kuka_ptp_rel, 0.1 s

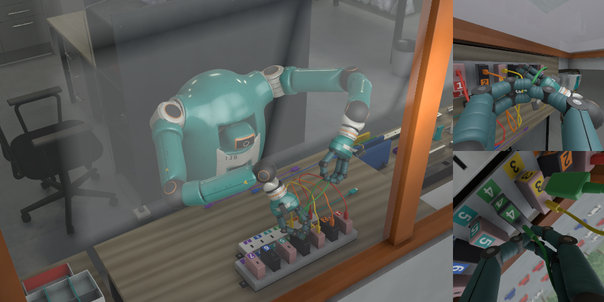R joints 73 40 -37 92 55 -83 -1, 618 -90 112, 48 25 -84, 46 74 49, 0, tips 0 -4 143, 12 11 147, -12 -3 141. L joints 108 53 -77 77 -57 55 -46, 603 14 258, 24 -66 -71, -6 -74 67, 0, tips 0 7 129, 12 -4 130, -12 -2 130. Torso joints 468. Base. Camera 1536 -898 1233, -71 43 -55, 54 84 -4

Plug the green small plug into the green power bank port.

R: PTP_REL {A1 -0.10, A2 0.02, A3 -0.01, A4 -0.04, A5 -0.03, A6 0.12, A7 -0.08}
R: GRIP(0.5)
L: GRIP(0.3)
